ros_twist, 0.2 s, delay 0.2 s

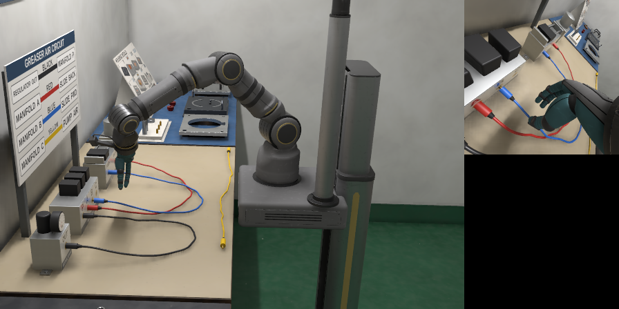R 503 164 917, 7 25 -97, -1 -97 -25, 26, tips 12 20 105, 20 59 105, 6 59 105. Base. Camera 195 1596 1558, 0 -94 -35, -100 -1 3

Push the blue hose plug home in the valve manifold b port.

twist: {linear: {x: 0.084, y: -0.003, z: -0.043}, angular: {x: -0.02, y: 0.04, z: -0.05}}
gripper: {position: 0.026}
thumb: {thumb_x: 0.000, thumb_y: 0.000, thumb_z: 0.000}
index: {index_x: 0.000, index_y: 0.000, index_z: 0.000}
middle: {middle_x: 0.000, middle_y: 0.000, middle_z: 0.000}
cmd_vel: {linear: {x: 0.000, y: 0.000}, angular: {z: 0.00}}
